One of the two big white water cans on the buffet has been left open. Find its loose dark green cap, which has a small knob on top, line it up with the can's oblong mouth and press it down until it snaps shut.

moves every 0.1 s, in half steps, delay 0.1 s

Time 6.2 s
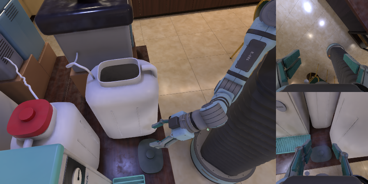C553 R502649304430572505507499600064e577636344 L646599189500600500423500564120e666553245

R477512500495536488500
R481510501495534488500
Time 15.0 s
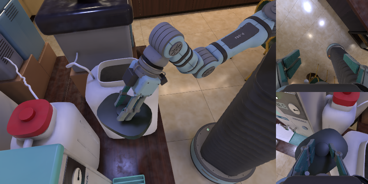C553 R476598311448580470452502588042e540596351 L646603190500600501423500564120e666557245

R477442577499464504500
R482452584499464502500
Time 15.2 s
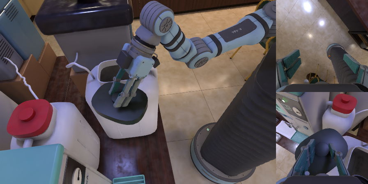C553 R474593317450579464444501583042e538594355 L646603190500600501423500564120e666557245

R484464591499466502500
R489478596499466502500
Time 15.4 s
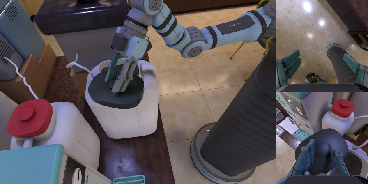C553 R471588329456578456430501572042e535588367 L646603190500600501423500564120e666557245

R491490601502466501500
R495506594504468499500
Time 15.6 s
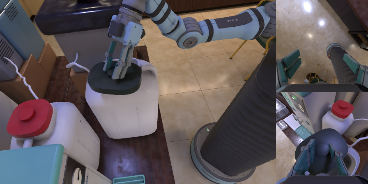C553 R470587340462578451421501562042e534584376 L646603190500600501423500564120e666557245

R499518582504472499500
R499524564506480500500
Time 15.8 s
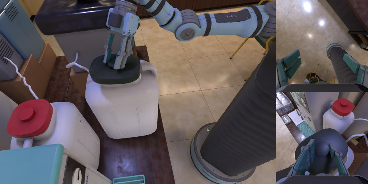C553 R470589349468579447415501553042e534582382 L646603190500600500423500564120e666557245

R500522546506486500500
R502518523504492499500
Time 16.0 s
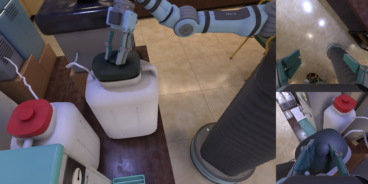C553 R470591354471580447412500547042e534582385 L646603190500600500423500564120e666557245

R502512507
R501508498
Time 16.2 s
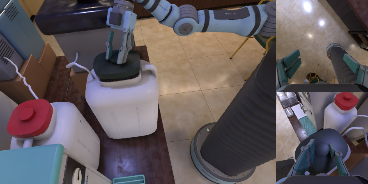C553 R470592355472580447411500546042e534582386 L646603190500600500423500564120e666557245

R501506498
R502504501
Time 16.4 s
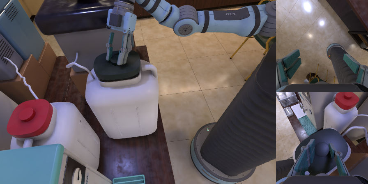C553 R470593355472580447412500547042e534583386 L646603190500600500423500564120e666557245

hold
R500500500
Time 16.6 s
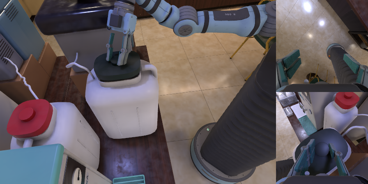C553 R470594355472580448412500547042e534584387 L646603190500600500423500564120e666557245

R500500500
hold
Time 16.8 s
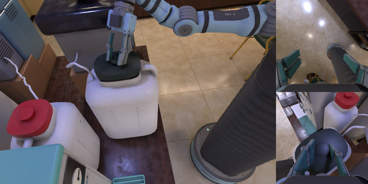C553 R470594355472580447412500547042e534583387 L646603190500600500423500564120e666557245

hold
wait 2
R500504500
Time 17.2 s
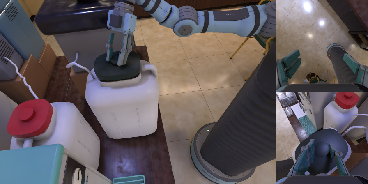C553 R470594355472580448412500547042e534583387 L646603190500600500423500564120e666557245

R499510502
R499512502
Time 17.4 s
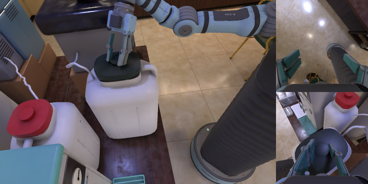C553 R470595355472580447412500547042e534584387 L646603190500600500423500564120e666557245

R500514500
R499518498
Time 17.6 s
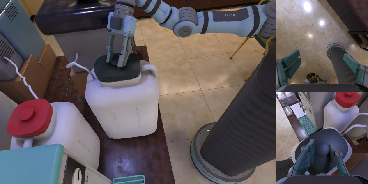C553 R470596355472580448412500547042e534585388 L646603190500600500423500564120e666557245

R499522496501500498500
R497522495
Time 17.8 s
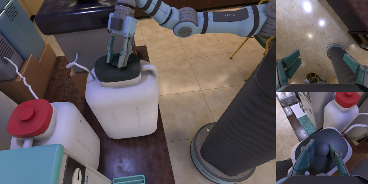C553 R470597355471580447412499547042e535586388 L646603190500600500423500564120e666556245

R498522493
hold
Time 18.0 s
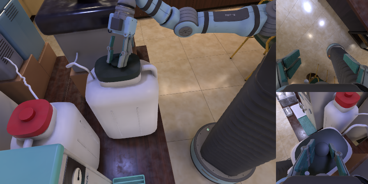C553 R470597355471580447412500547042e535586388 L646603190500600500423500564120e666556245

hold
R499508498
R500498500
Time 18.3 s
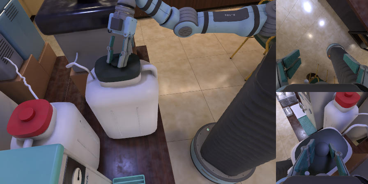C553 R470597355472580447412500547042e534586388 L646603190500600500423500564120e666556245

R502494501
hold
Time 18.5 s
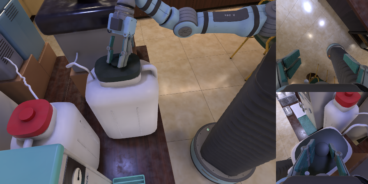C553 R470597355472581448412500547042e534585388 L646603190500600500423500564120e666556245

hold
hold
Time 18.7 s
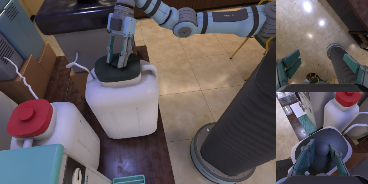C553 R470597355472581448412500547042e534585388 L645603190500600500423500564120e666556245

hold
R501494502500500500518
hold
